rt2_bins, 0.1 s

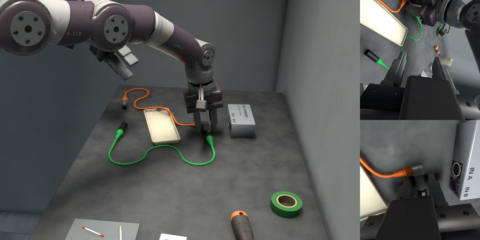R 670 -177 17, 19 1 -98, 83 -54 15, 31. L 525 -31 180, 23 -79 -57, -8 -60 80, 53. Camera 22 -845 543, 56 68 -48, 77 -63 1

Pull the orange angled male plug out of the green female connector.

0 128 128 128 128 129 128 254 128 128 128 128 128 128 111
